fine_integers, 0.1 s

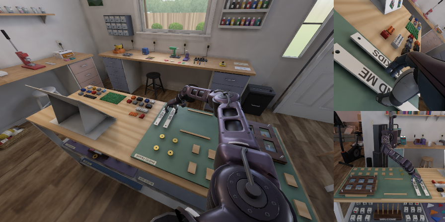R 543 -446 54, 0 0 -100, 86 51 0, 43, tips 12 11 104, 20 68 105, 5 67 105, -8 33 56, -18 33 50. Base. Camera 116 -57 564, 59 -48 -65, -63 -77 0
54323,-44630,5445,-15613,-27237,7,4341,1232,1137,10434,1988,6768,10516,545,6708,10521,-848,3349,5572,-1815,3297,5027,0,0,0

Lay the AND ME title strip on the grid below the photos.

54399,-44726,5207,-15615,-27237,7,4362,1235,1112,10435,1987,6757,10519,537,6780,10529,-851,3341,5571,-1795,3299,5034,2,-2,3
